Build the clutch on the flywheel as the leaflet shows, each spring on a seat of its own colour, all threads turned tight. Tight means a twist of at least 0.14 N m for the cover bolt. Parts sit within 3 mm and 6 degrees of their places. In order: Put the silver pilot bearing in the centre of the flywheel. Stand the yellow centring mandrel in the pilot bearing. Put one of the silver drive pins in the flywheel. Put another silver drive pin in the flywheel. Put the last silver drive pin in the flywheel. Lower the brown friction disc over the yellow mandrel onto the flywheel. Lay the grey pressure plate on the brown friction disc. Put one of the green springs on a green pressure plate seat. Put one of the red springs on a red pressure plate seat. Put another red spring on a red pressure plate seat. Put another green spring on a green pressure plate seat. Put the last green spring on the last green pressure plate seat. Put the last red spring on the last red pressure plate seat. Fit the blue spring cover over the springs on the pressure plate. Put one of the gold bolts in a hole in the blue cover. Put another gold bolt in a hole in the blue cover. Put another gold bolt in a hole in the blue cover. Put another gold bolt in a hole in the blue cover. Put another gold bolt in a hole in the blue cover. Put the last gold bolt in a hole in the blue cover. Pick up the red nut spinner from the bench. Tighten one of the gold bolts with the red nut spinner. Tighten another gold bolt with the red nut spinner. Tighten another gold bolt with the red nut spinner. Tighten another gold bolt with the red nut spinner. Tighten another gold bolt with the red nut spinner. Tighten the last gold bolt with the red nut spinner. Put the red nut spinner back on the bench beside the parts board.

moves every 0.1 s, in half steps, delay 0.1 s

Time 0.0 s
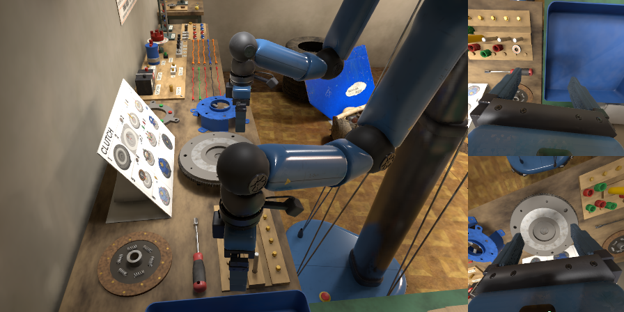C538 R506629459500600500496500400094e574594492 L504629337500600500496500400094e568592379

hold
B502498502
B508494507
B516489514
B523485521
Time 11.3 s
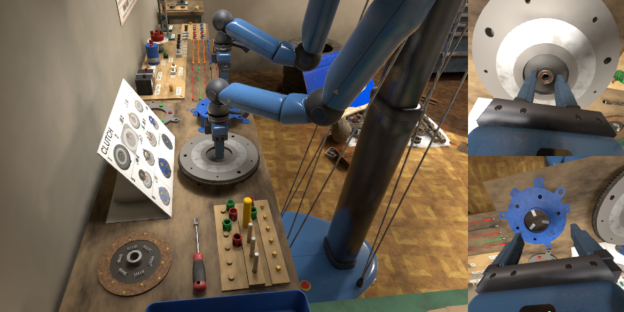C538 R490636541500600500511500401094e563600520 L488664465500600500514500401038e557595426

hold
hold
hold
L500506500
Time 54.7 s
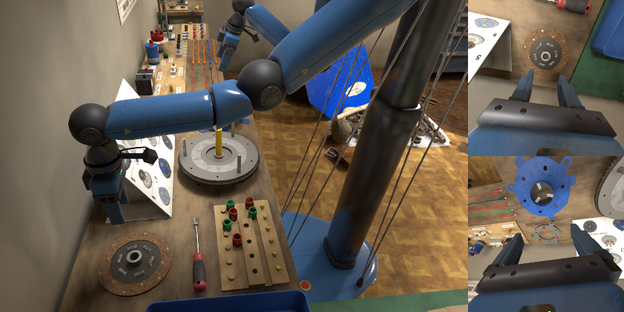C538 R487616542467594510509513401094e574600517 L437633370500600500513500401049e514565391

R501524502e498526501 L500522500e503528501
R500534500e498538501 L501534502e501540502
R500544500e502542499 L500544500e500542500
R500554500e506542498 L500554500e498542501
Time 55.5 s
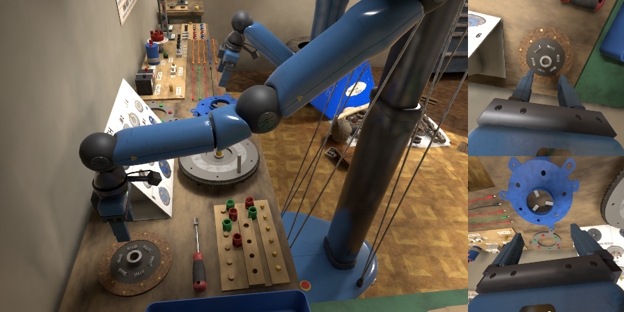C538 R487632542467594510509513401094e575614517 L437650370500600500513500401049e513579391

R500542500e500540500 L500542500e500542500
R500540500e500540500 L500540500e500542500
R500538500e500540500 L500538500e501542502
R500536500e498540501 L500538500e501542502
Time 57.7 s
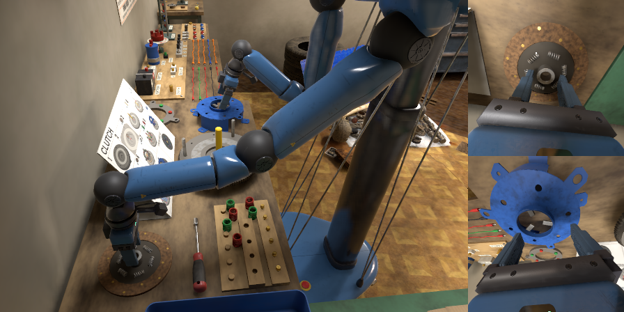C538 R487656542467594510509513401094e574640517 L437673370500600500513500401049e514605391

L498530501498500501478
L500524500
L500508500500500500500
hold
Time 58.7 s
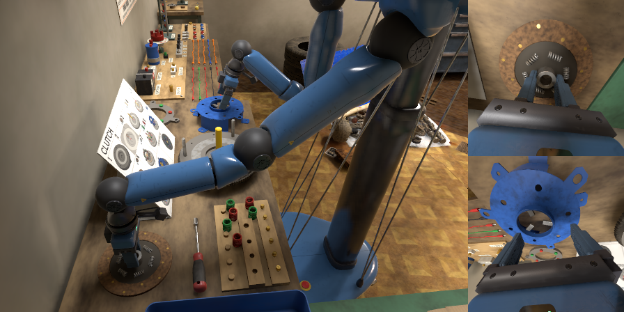C538 R487656542467594510509513401094e574640517 L437678370500600500514500401037e513604391

R500476500e500474500 L500474500e500474500
R502464499e502464499 L498456501e498462501
R504454501e498460501 L500446500e500462500
R503448501e494460502 L501436502e504464501
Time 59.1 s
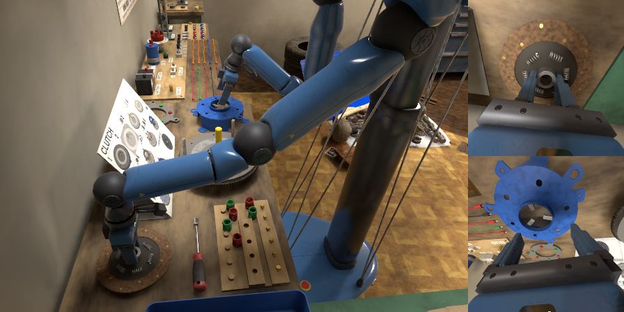C538 R487650542467594510509513401094e573635517 L437672370500600500513500401037e513599391

R501454502e496460501 L503442501e503464501
R503458501e500460500 L500448500e502460499
R503462501e502460499 L500458500e500460500
R503462501e500460500 L500456500e500460500
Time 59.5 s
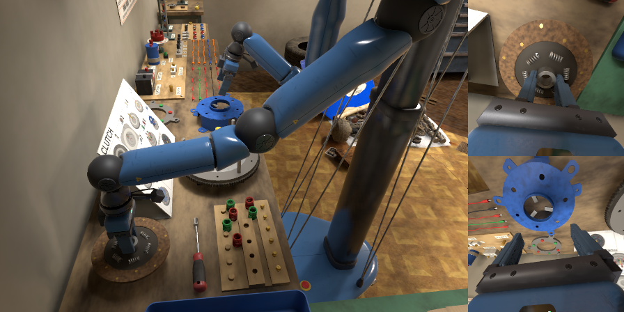C538 R487640542467594510509513401094e572626518 L437662370500600500513500401037e513591391

R503460501e500460500 L503454501e500460500
R503458501e500460500 L503452501e500460500
R503460501e500460500 L503452501e500460500
R503462501e500460500 L501454502e500460500
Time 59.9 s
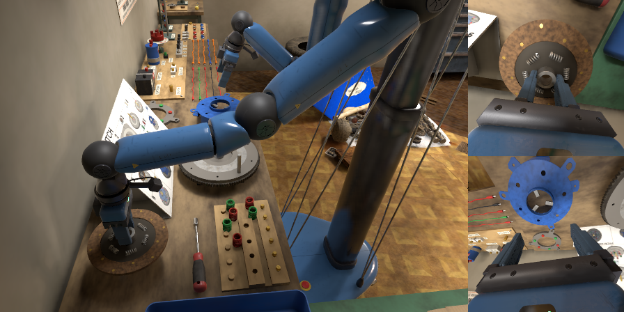C538 R487630542467594510509513401094e572617518 L437652370500600500513500401037e513582391

R502462499e502460499 L500456500e500460500
R500462500e500460500 L500456500e500460500
R501460502e500460500 L502454499e500460500
R503460501e500460500 L503454501e500460500
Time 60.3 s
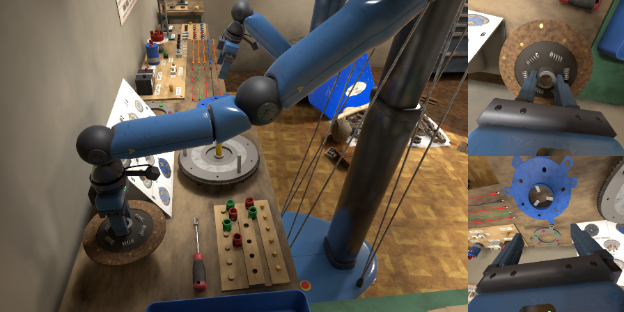C538 R487622542467594510509513401094e573609518 L437644370500600500513500401037e513573391

R503464501e504460499 L503458501e500458500
R503474501e508462497 L501468502e497458499
R503486501e506476498 L501480502e497472499
hold
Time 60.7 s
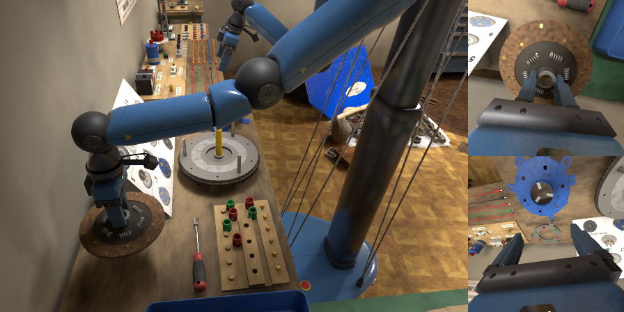C538 R487616542467594510509513401094e573600517 L437637370500600500513500401037e513564391

hold
hold
hold
L503490503
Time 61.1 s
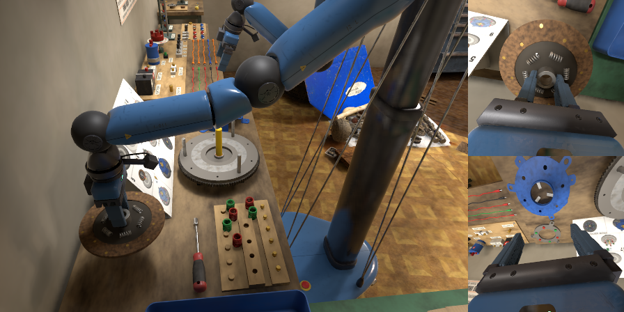C538 R487615542467594510509513401094e574599517 L437637370500600500513500401037e513563391

L518484519
L535478538
L551472558
L562466571
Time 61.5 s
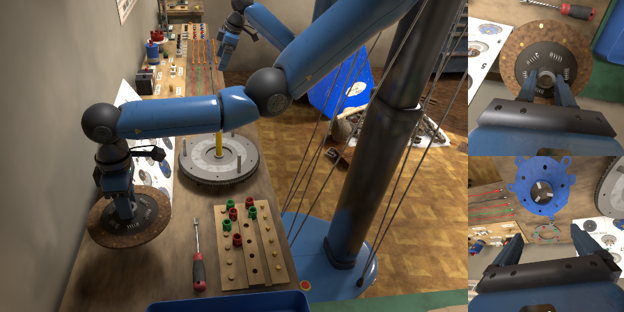C538 R487615542467594510509513401094e574599517 L440635374500600500514500401037e518570394

L571470583
L572478593
L572488599
L569492602
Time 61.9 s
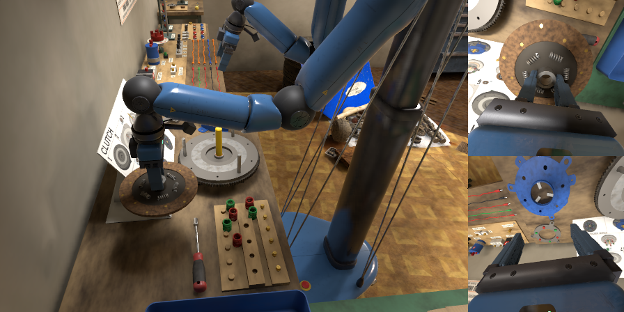C538 R487615542467594510509513401094e574599517 L454630392500600500514500401037e533584404

L566496606
L562496607
L559496608
L556494612
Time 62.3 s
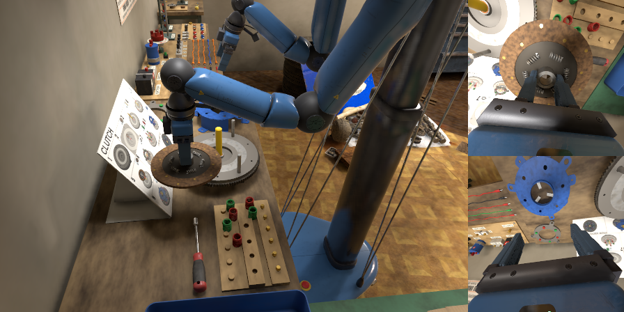C538 R487615542467594510509513401094e574599517 L470630418500600499514499401037e546591412

L552494613
L548496614
L543496616
L537494619
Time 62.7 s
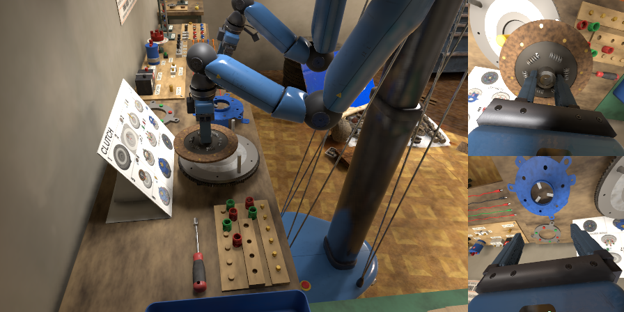C538 R487615542467594510509513401094e574599517 L481630442500600499514499401037e554594419

L533494607
L527496590
L517502558
R502498499 L508512523
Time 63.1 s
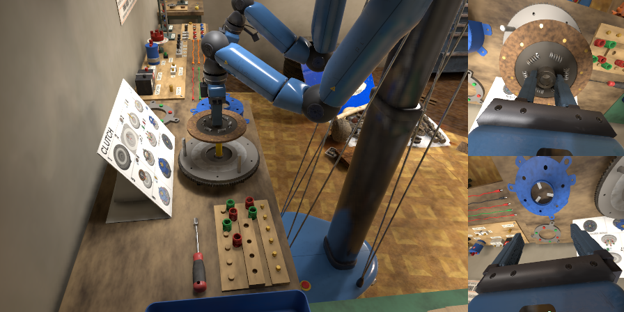C538 R487615542467594510509513401094e574599517 L487630464500600499513500401037e555593426

L501510504
hold
hold
hold
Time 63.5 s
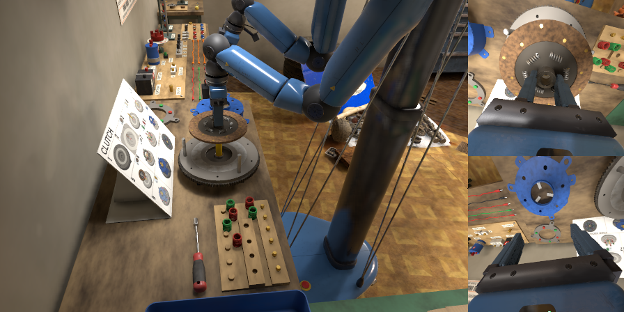C538 R487615542467594510509513401094e574599517 L488632465500600500513500401037e555593427

hold
hold
hold
hold
L502496499
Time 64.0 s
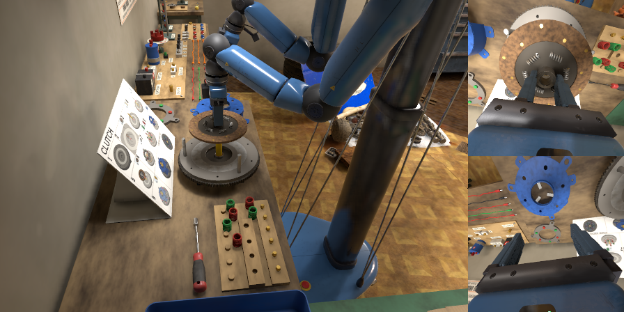C538 R487615542467594509509513401094e574599517 L488632465500600500513500401037e555593427

L502500499499500503500
L503504501499500504500
L503506501
L502506499
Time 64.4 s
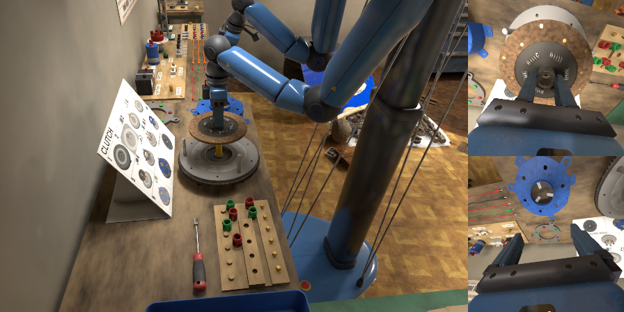C538 R487615542467594510509513401094e574599517 L488634465498600499513500401037e556594426

L502506499
L500504500
L500500500
hold
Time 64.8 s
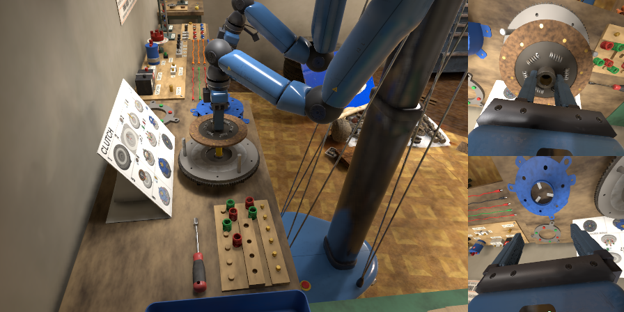C538 R487615542467594510509513401094e574599517 L488636465498600500513500401037e557594426

hold
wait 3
L503494501
hold
hold
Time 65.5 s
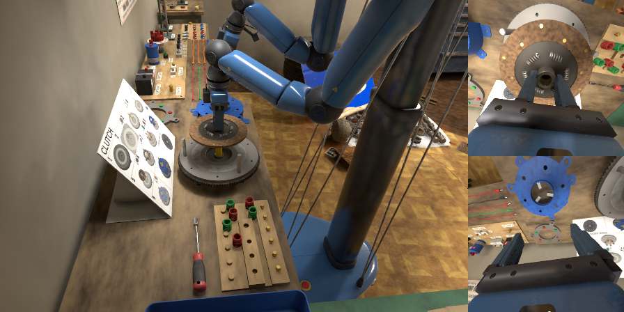C538 R487615542467594510509513401094e574599517 L488636465498600500514500401037e557594426

hold
L502512499
L502532499
L502544499
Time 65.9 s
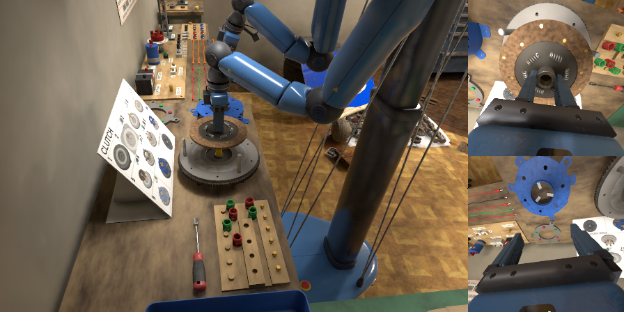C538 R487615542467594510509513401094e574599517 L488639465498600499513500401037e557594426

L500544500
L502544499
L502544499
L502544499
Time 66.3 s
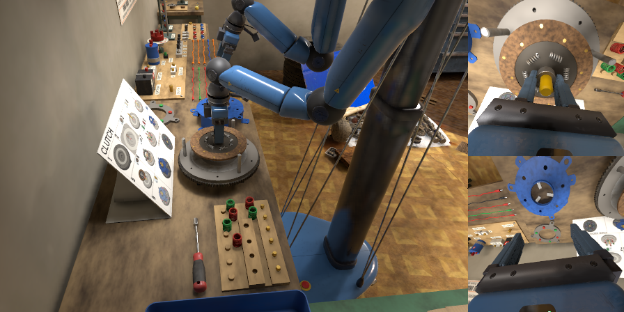C538 R487615542467594510509513401094e574599517 L488649465498600499513500401037e558594425

L500542500
L500530500
L500516500
L502504499
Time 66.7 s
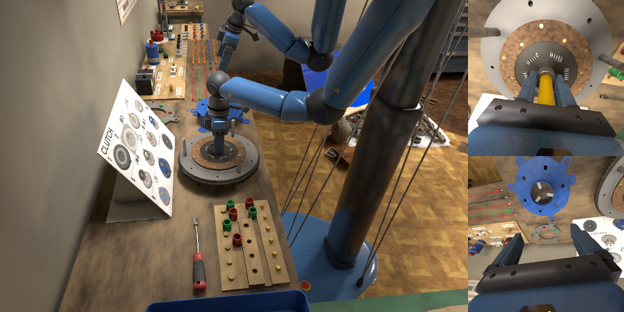C538 R487615542467594510509513401094e574599517 L488660465498600500513500401037e558594425

L503498501
hold
L502498499
L502502499500500500512
hold
L502500499
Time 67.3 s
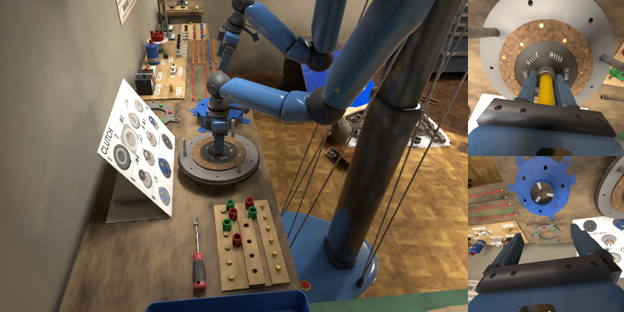C538 R487615542467594510509513401094e574599517 L488660465498600500514500401037e558594425

hold
L500498500
hold
hold
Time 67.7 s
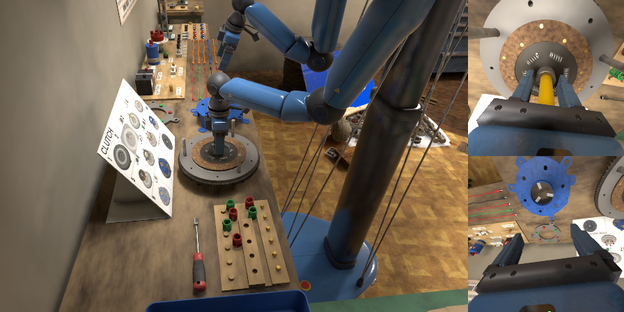C538 R487615542467594510509513401094e574599517 L488660465498600499514500401049e558594425

hold
R483502489499496498460 L502476499
R462508478498490494460 L502452499
R438514465497484491460 L500434500
R422516456498482488500 L498424501
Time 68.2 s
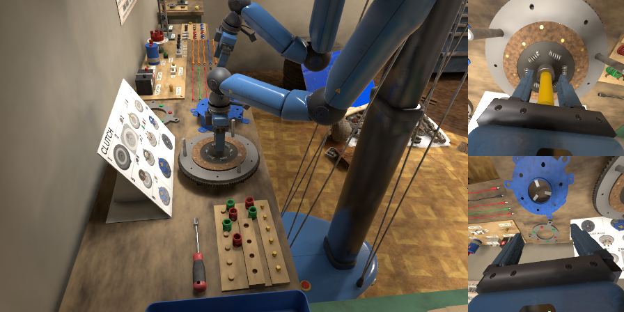C538 R483616539469595508512512402094e570599518 L488655465498600500514500401049e558594425

R416516452498480488467 L494424500
R422516454498480490500 L488434502499496498500
R440512464499484492500 L470462507499488498500
R461506476498490494500 L450492510500482500500
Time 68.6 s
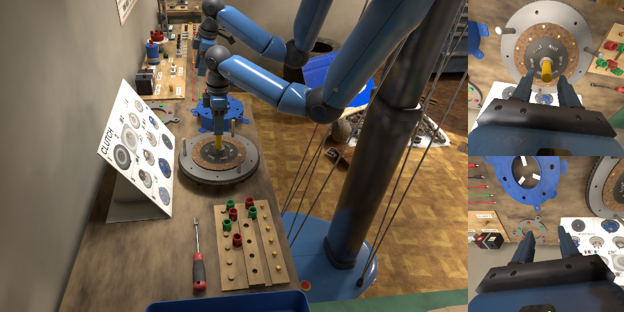C538 R466620529477597503528509404047e552597520 L487639466498600499515500401049e556594426

R481502488 L440526511500478500500
L441548513500478500500
L455548510500482500500
L470534507500488500500
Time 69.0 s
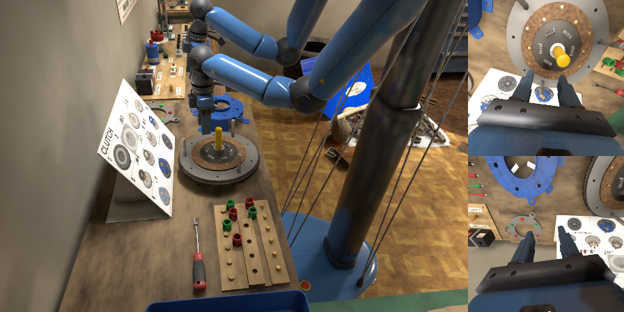C538 R460621526479598501532508406047e546595520 L475643468499600499530499404049e546589431

L486516503
L497504499
hold
hold
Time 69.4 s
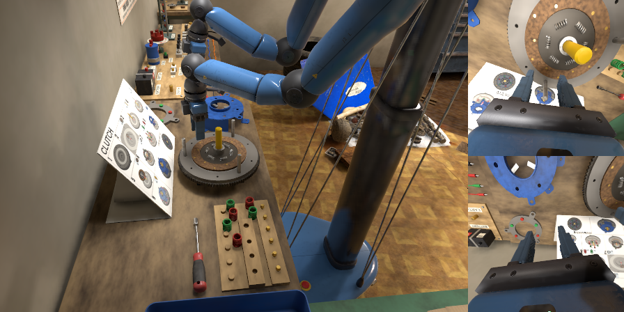C538 R460621526479598501532508406047e546595520 L471648469499600499535499406049e542587432

B501499500
B504493498
B509482494
B515469490
